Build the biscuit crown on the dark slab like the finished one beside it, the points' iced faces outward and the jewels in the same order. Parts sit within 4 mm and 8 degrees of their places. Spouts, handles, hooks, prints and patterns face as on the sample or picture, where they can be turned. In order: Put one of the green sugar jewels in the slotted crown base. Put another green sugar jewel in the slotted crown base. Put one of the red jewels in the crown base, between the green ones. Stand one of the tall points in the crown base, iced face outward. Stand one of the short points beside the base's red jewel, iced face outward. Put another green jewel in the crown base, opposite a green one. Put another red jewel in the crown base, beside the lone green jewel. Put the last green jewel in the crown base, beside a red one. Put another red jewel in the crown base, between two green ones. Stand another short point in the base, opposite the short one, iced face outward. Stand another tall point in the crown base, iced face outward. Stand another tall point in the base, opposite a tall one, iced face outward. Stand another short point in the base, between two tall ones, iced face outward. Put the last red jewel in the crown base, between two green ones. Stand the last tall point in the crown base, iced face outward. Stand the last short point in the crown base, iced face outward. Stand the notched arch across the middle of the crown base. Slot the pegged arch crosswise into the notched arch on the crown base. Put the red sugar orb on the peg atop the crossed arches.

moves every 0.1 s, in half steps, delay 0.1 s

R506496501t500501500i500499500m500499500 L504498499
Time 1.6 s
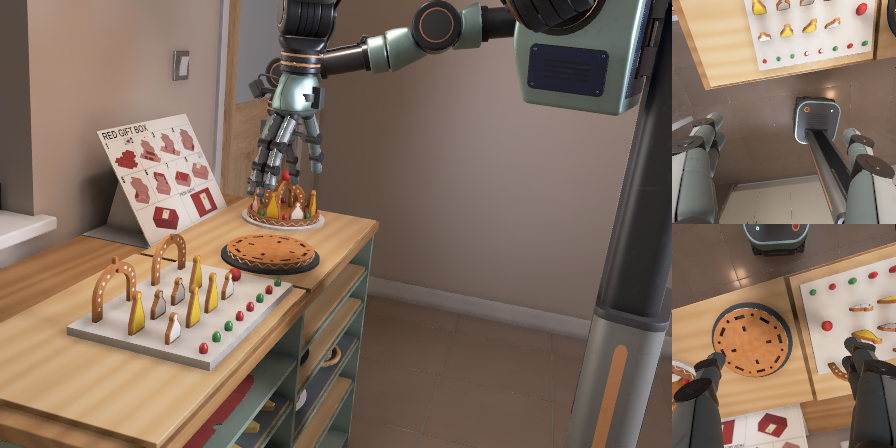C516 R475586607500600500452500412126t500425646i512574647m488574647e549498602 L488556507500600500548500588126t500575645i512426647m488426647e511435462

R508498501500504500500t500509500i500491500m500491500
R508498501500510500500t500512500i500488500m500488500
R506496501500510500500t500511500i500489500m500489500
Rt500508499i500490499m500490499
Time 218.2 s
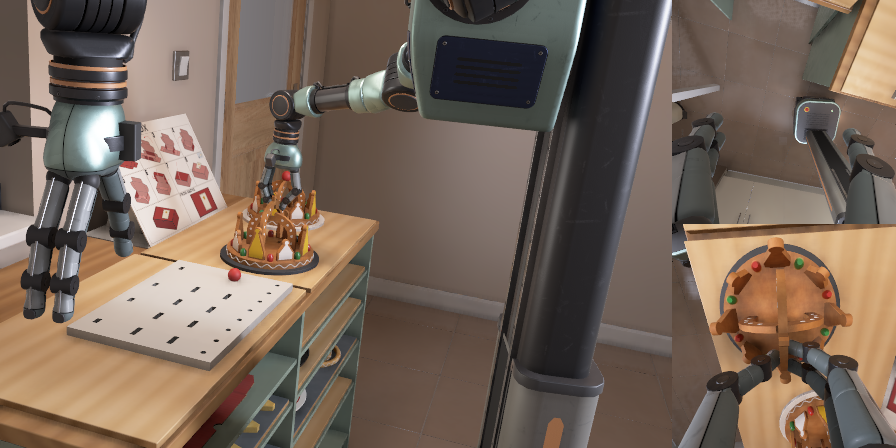C516 R475607642497600501405496530002t500490645i512509646m488509647e538525596 L452556391500600500509500600126t500575645i512426647m488426647e490435359

hold
hold
R504498498500498500500
R504500498500496500500
R502504499503496501500
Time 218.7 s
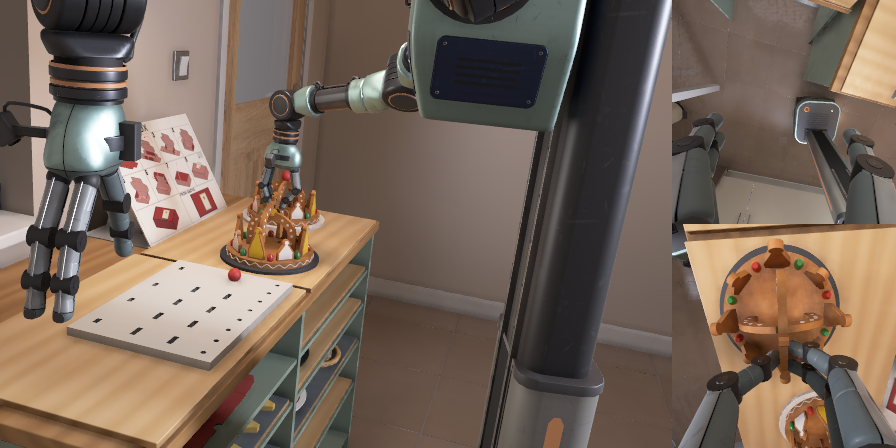C516 R475607642497600501405496530002t500490645i512509646m488509647e538525596 L452556391500600500509500600126t500575645i512426647m488426647e490435359

R502506499
R502508499
R504508498
R502508499
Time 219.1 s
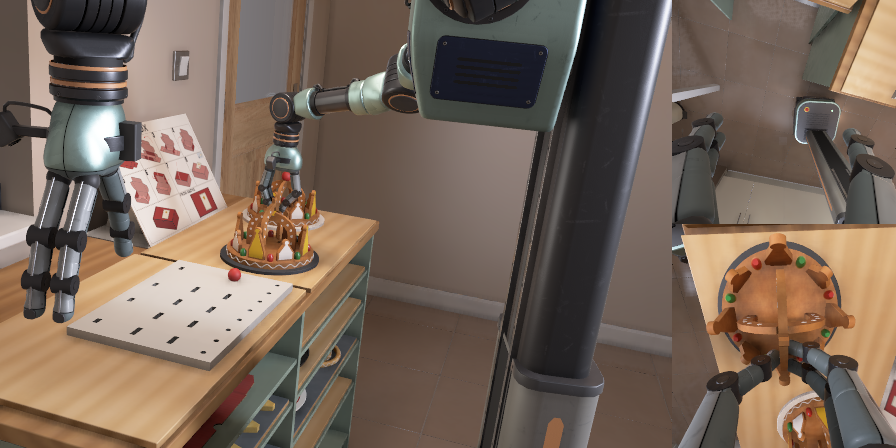C516 R475608642496600502404496528002t500490645i512509646m488509647e538526595 L452556391500600500509500600126t500575645i512426647m488426647e490435359

R502508499
R501508497
R503508496
R502508499
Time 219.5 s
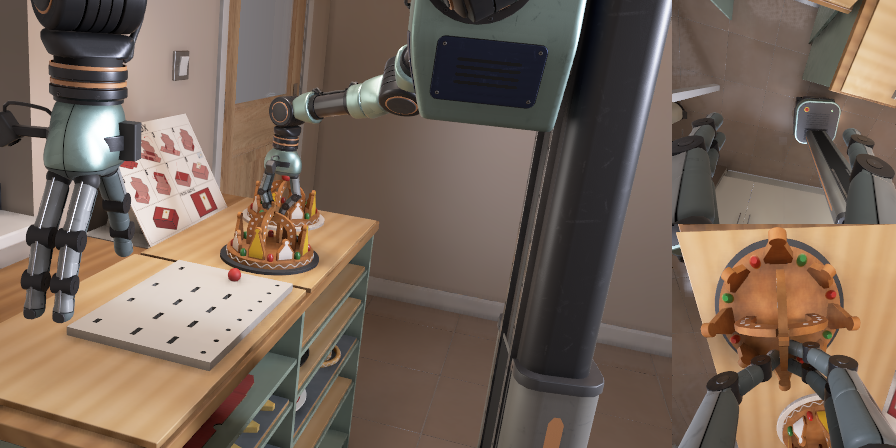C516 R475610642496600502404496528002t500490645i512509646m488509647e537527594 L452556391500600500509500600126t500575645i512426647m488426647e490435359

R502508499
R502508499
hold
hold
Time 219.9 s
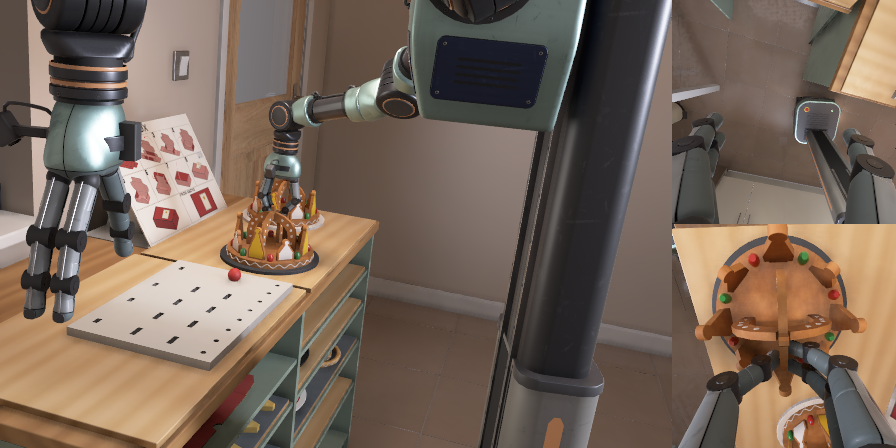C516 R475613642496600502404496528002t500490645i512509646m488509647e535528593 L452556391500600500509500600126t500575645i512426647m488426647e490435359

hold
R503498496t500507497i500494498m500493498
Rt500501500i500499500m500499500
R502500499t500499500i500502500m500502500
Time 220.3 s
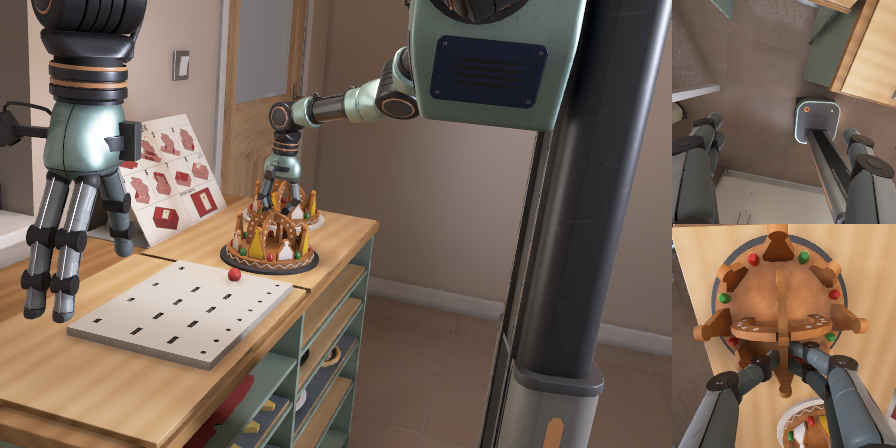C516 R475613642496600502404496528003t500489645i512510647m488509647e535528593 L452556391500600500509500600126t500575645i512426647m488426647e490435359

Rt500498500i500503500m500503500
Rt500496499i500504499m500504499
Rt500492500i500508500m500509500
Rt500484500i500515500m500516500
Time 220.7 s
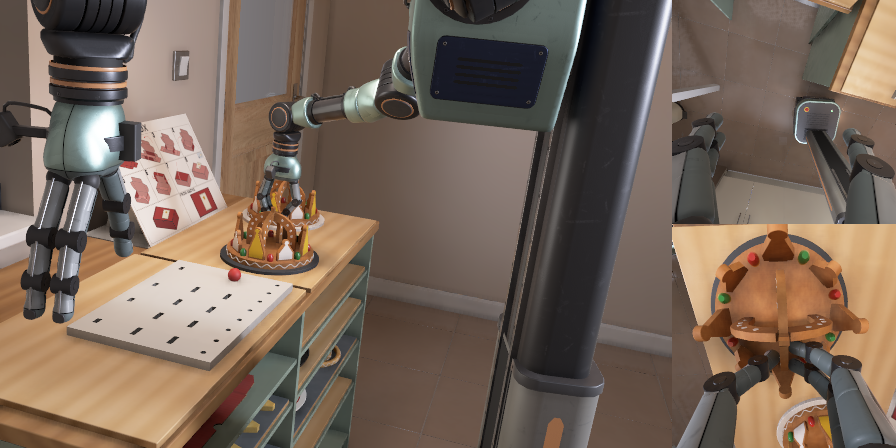C516 R475613642496600502404496528010t500486645i512513646m488512647e535528593 L452556391500600500509500600126t500575645i512426647m488426647e490435359

Rt500481500i500519500m500520500
hold
Ri500509500m500509499
hold
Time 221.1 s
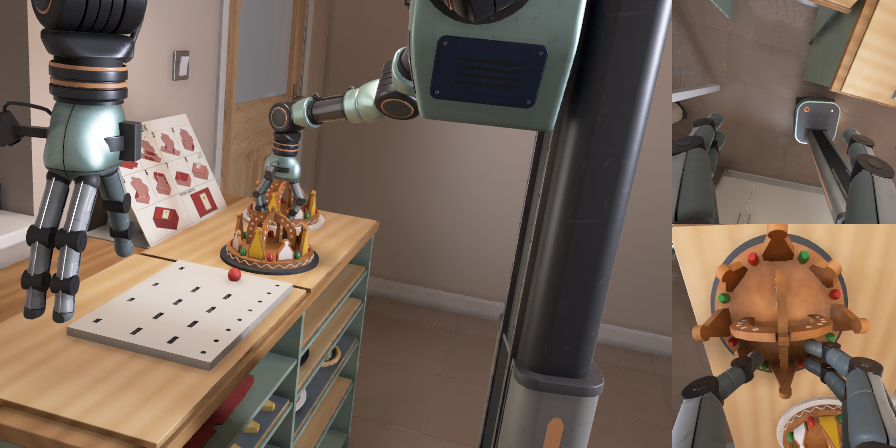C516 R475613642496600502404496528047t500467645i512531646m488531647e535528593 L452556391500600500509500600126t500575645i512426647m488426647e490435359

hold
hold
hold
hold
hold
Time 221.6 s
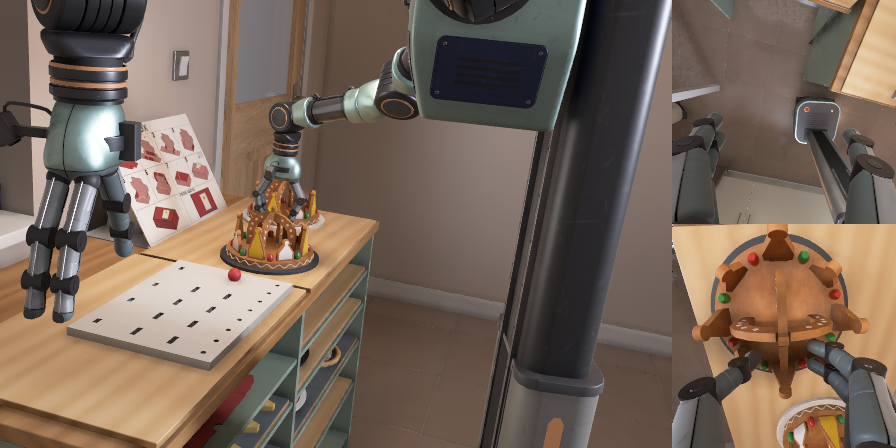C516 R475613642496600502404496528050t500466645i512533647m488533646e535528593 L452556391500600500509500600126t500575645i512426647m488426647e490435359

R502492499
R502482499
R501468493
R500454485
R495452465
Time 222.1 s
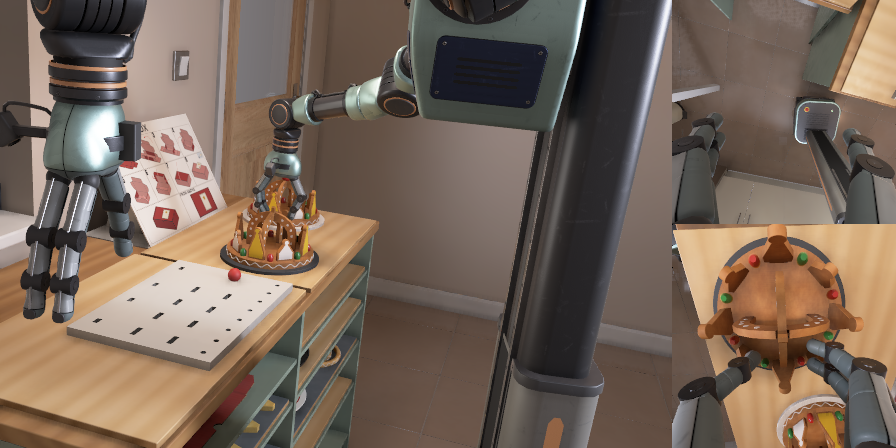C516 R475610642496600502404496528050t500466645i512533647m488533646e537527594 L452556391500600500509500600126t500575645i512426647m488426647e490435359

R487468438499500498500
R478488411
R473506395497500499500
R473520389497500499500
